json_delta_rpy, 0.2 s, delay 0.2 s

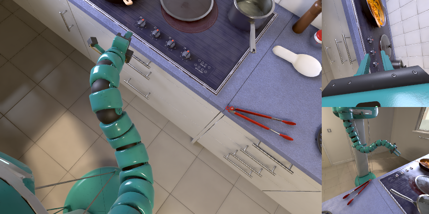R 608 267 297, 81 34 -47, 50 0 87, 32. Camera 248 -109 1054, 29 15 -94, 61 -79 6

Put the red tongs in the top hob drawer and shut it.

{"arm": {"position": {"x": 0.4, "y": 0.5, "z": -12.2}}}
